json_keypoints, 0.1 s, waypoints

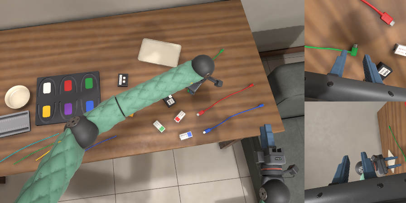R 954 -41 272, 77 64 0, 0 0 -100, 26. L 1005 264 67, 0 0 -100, -100 -4 0, 36. Camera 558 119 1107, 25 22 -94, 65 -76 -1
{"right": {"points": [861.9, -118.2, 272.1, 954.0, -41.2, 295.0, 953.9, -41.1, 249.1]}, "left": {"points": [1004.2, 263.7, 187.4, 976.6, 262.5, 67.3, 1032.6, 264.5, 67.5]}}

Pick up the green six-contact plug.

{"right": {"points": [862.0, -117.9, 272.2, 954.0, -40.9, 295.1, 953.9, -40.8, 249.2]}, "left": {"points": [1003.4, 264.6, 181.6, 977.8, 263.4, 61.4, 1030.7, 265.4, 61.8]}}
